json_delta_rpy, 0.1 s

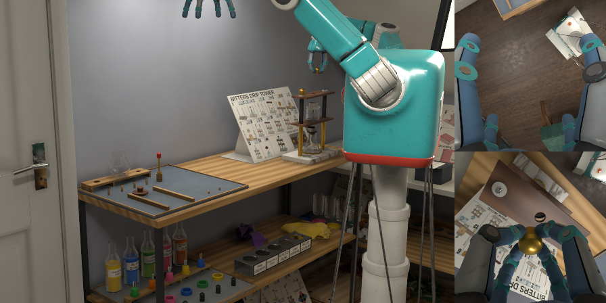R 386 -632 1229, 0 0 -100, 46 89 0, 20, tips 0 -16 123, 16 0 123, 0 17 123, -17 0 123. L 506 240 1467, 0 0 -100, 0 -100 0, 126, tips 0 73 123, 73 0 123, 0 -73 123, -73 0 123. Base. Camera -171 1835 1493, 35 -91 -24, -93 -36 0

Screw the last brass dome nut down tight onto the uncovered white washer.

{"right": {"position": {"x": -6.0, "y": -10.4, "z": -6.2}, "rotation": {"roll": -0.1, "pitch": 0.2, "yaw": 3.0}, "grip": 0.04}, "left": {"position": {"x": 0.7, "y": -1.8, "z": 0.0}}, "base": {"forward": -0.6, "left": 0.2, "turn_left": -0.2}}
